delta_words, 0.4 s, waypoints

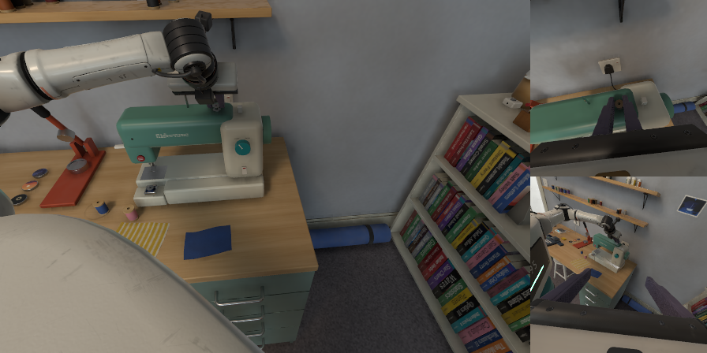R 216 102 81, -45 44 78, 84 -9 54, 128. L -125 303 597, -4 70 71, 100 0 5, 19. Camera 585, 0 68 73, 100 0 0

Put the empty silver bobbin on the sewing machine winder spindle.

R right 0 L down 2 tipaway 0 open 22
